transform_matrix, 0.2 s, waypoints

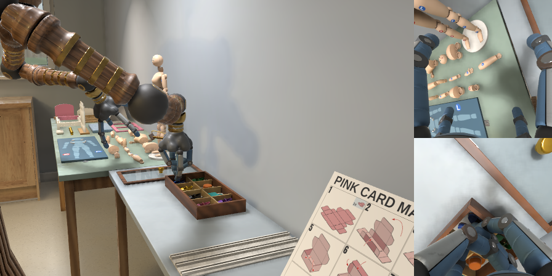R 611 118 44, 0 5 -100, 100 4 0, 0, tips 0 35 114, -10 -1 160, -2 -8 139, -20 0 179. L 447 467 180, 52 35 -78, 45 -89 -10, 195, tips 0 110 179, 110 0 179, 0 -110 179, -110 0 179. Base. Camera 278 -1301 500, 30 93 -21, 95 -31 0
right matrix: -0.045 0.999 -0.001 0.611 0.998 0.045 0.050 0.118 0.050 0.001 -0.999 0.044; gripper: 0.000; thumb: 0.000 0.035 0.114; index: -0.010 -0.001 0.160; middle: -0.002 -0.008 0.139; ring: -0.020 0.000 0.179
left matrix: 0.727 0.451 0.517 0.447 0.300 -0.887 0.351 0.467 0.617 -0.100 -0.781 0.180; gripper: 0.195; thumb: 0.000 0.110 0.179; index: 0.110 0.000 0.179; middle: 0.000 -0.110 0.179; ring: -0.110 0.000 0.179
base: 0.000 0.000 0.000

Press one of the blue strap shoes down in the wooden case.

right matrix: -0.044 0.999 0.000 0.611 0.998 0.044 0.050 0.118 0.050 0.002 -0.999 0.052; thumb: 0.000 0.034 0.122; index: -0.021 0.000 0.147; middle: 0.000 -0.016 0.128; ring: -0.021 0.000 0.179
left matrix: 0.731 0.448 0.515 0.448 0.297 -0.888 0.350 0.467 0.614 -0.103 -0.783 0.180
